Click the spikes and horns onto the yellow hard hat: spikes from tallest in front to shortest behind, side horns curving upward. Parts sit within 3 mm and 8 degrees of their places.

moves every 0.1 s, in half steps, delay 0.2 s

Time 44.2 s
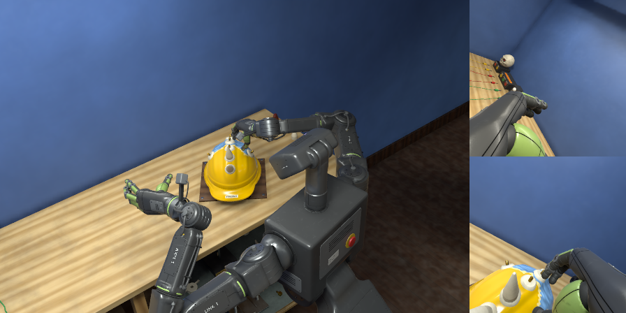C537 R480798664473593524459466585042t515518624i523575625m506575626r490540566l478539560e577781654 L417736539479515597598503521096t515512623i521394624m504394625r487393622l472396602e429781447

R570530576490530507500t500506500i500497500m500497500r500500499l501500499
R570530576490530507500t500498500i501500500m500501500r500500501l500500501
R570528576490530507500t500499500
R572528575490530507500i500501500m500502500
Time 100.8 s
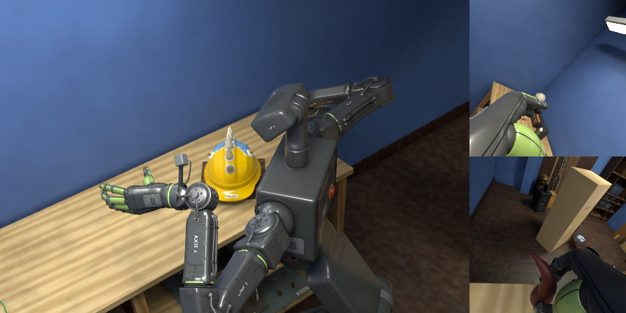C537 R560812694496598520599500516026t515526625i523566626m506567626r490543556l478542551e599741645 L411708508443515581582504557096t515512623i521394624m504394625r487393622l472396602e458753427

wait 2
B499498499
B496492498
R500500500 B491484495
B486476492
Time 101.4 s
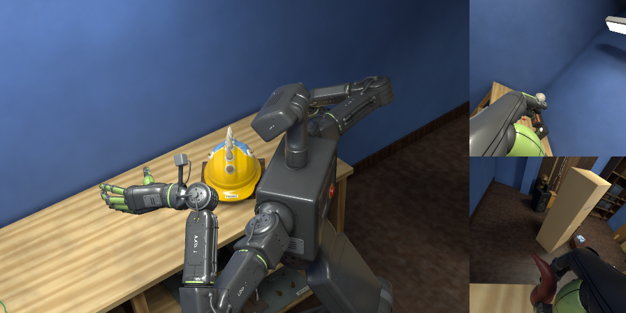C537 R561812695496598520599500516026t515526625i523566626m506567626r490543556l478542551e601741646 L411708508443515581582503557096t515512623i521394624m504394625r487393622l472396602e459753429

B482468490
B479460488
B476454486
B472450484
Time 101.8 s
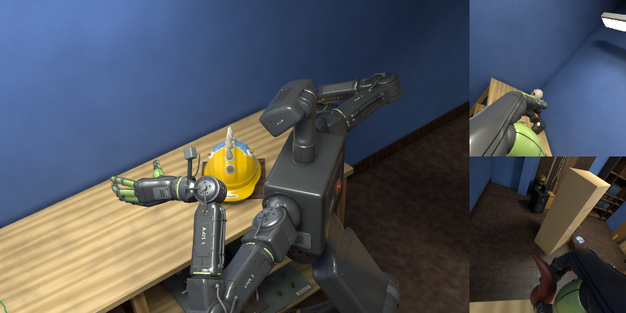C537 R575812702497598521599500513026t515526625i523566626m506567626r490543556l478542551e615741654 L420708519445515582583503555096t515512623i521394624m504394625r487393622l472396602e467753441

B470446483
Rt500512497 B469443483
B468442482
B467442481
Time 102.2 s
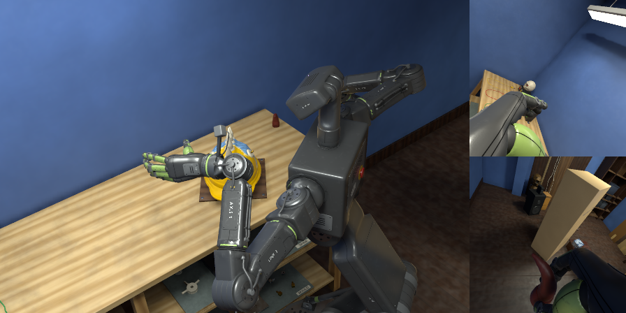C537 R603812717498598521600500508026t515526625i523566626m506567626r490543556l478542551e642741666 L439708542449515585586503551096t515512623i521394624m504394625r487393622l472396602e483753461

B467442481
B469443483
B471447484
B473452485
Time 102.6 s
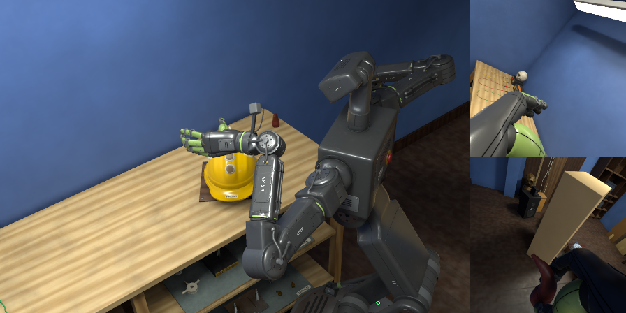C537 R632812729499598521600500503026t515526625i523565626m506567626r490543556l478542551e664741675 L460708563454515587588504546096t515512623i521394624m504394625r487393622l472396602e497753477

B476457486
B480463488
B484470491
B488478493
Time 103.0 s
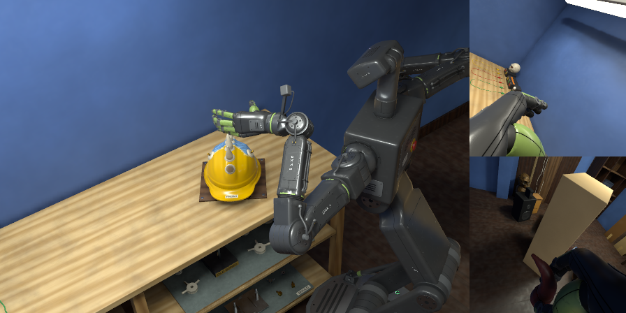C537 R663812741500598521600501498026t515526625i523565626m506567626r490543556l478542551e694741686 L483707584458515590591504542096t515512623i521394624m504394625r487393622l472396602e516753498

B492486496
B497494498
hold
hold
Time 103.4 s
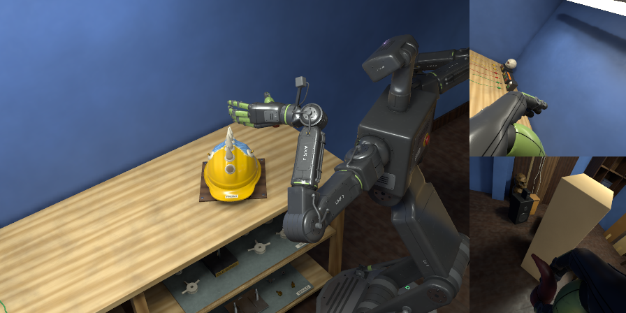C537 R674812745500598520600501496026t515526625i523565626m506567626r490543556l478542551e702741689 L491707592460515590591504540096t515512623i521394624m504394625r487393622l472396602e521753503

hold
hold
hold
hold
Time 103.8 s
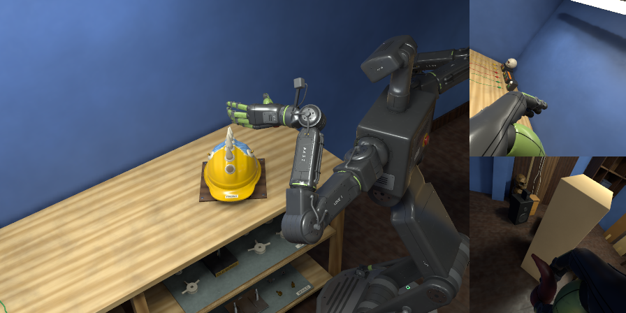C537 R673812745500598521600500496026t515526625i523565626m506567626r490543556l478542551e702741689 L489708591460515590592503540096t515512623i521394624m504394625r487393622l472396602e521753503

hold
hold
R484494499500502504500
R470490501500502509500
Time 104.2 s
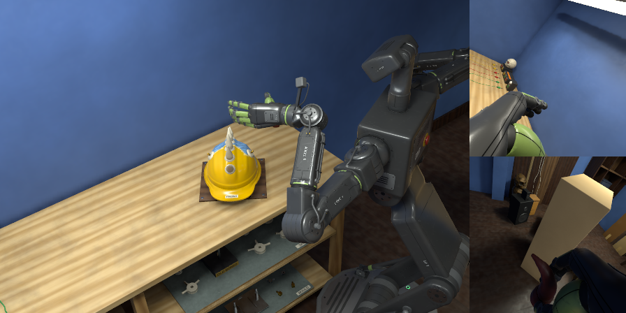C537 R674812745500598521600500496026t515526625i523565626m506567626r490543556l478542551e702741689 L490708591460515590592504540096t515512623i521394624m504394625r487393622l472396602e521753503

R452486500500502515500e491496515
R435484502500504524500e489494518
R417480501499508531500e490510522
R403476501500508533500e492522526
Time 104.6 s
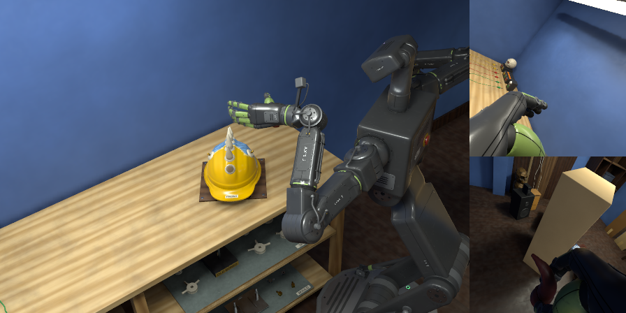C537 R667810745494598521600507495026t515526625i523565626m506567626r490543556l478542551e701741690 L490708591460515590592504540096t515512623i521394624m504394625r487393622l472396602e521753503

R399474500499508536500e489526529
R399474500500508538500e486528531
R399474500500508538500e481528535
R399476500499508536500 Le505496496
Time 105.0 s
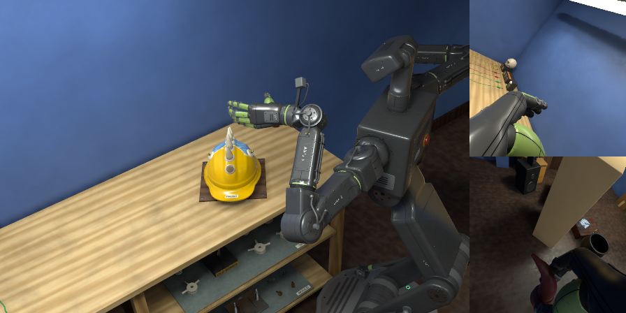C537 R644805745468592521593535488026t515526625i523565626m506567626r490543556l478542551e697747698 L490708591460515590592504540096t515512623i521394624m504394625r487393622l472396602e520753504

R401478500499508536500
R401478500499508536500
R403478496496510535500
R409482489494510534500
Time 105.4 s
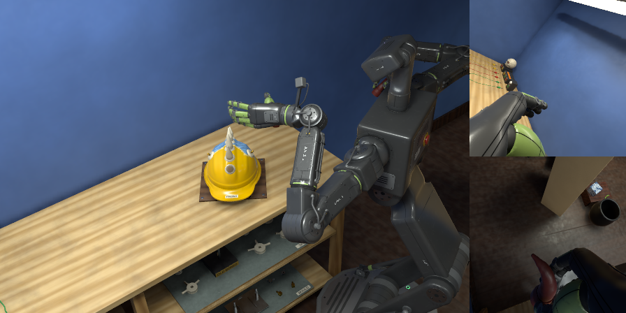C537 R623800745448582523581556482026t515526625i523565626m506567626r490543556l478542551e694750705 L490708591460515590592504540096t515512623i521394624m504394625r487393622l472396602e521753503

R416486481488512532500
R423490476484514527500
R427492474481516526500
R429492471479516525500
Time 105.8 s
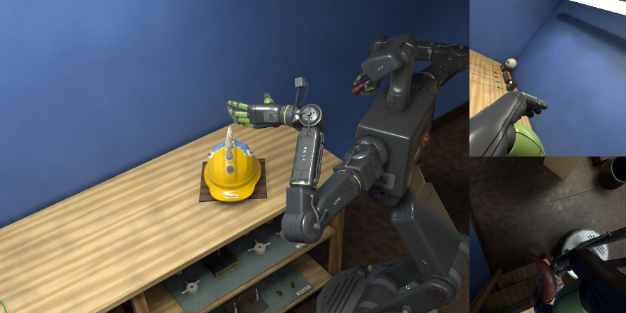C537 R600796741430567524561574470026t515526625i523565626m506567626r490543556l478542551e686752713 L490708591460515590592504540096t515512623i521394624m504394625r487393622l472396602e521753503

R430494468476516524500
R432496467476516524500
R432496467478516523500
R432494467478514523500
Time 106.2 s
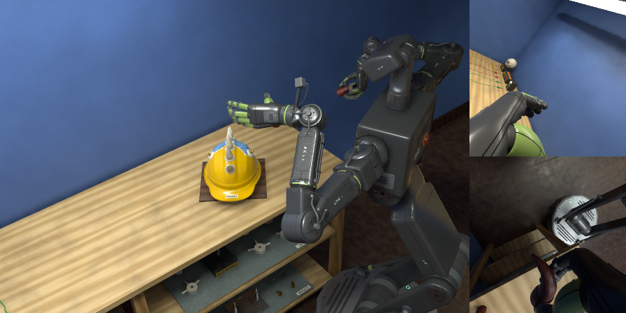C537 R584794735422558523541576451026t515526625i523565626m506567626r490543556l478542551e681752718 L490708591460515590592504540096t515512623i521394624m504394625r487393622l472396602e521753503

R432494467477514526500
R430494468477516526500
R432496467478516523500
R434496467478516523500
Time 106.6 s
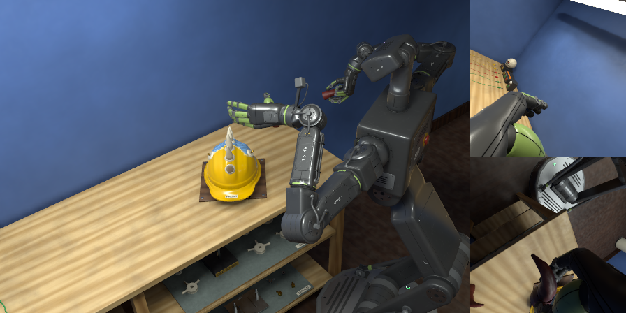C537 R568793728415547524520572433026t515526625i523565626m506567626r490543556l478542551e675753722 L490708591460515590592504540096t515512623i521394624m504394625r487393622l472396602e521753503

R437496468475516522500
R442496470473516519500
R452496472473514517500
R457496474472514515500
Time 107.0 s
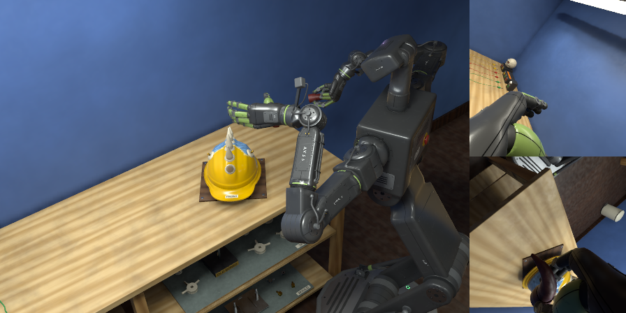C537 R555792721412538527502562421026t515526625i523565626m506567626r490543556l478542551e670753726 L490708591460515590592504540096t515512623i521394624m504394625r487393622l472396602e521753503

R461498474468514512500
R464498475467512511500
R464498475467512511500
R464498475467514511500
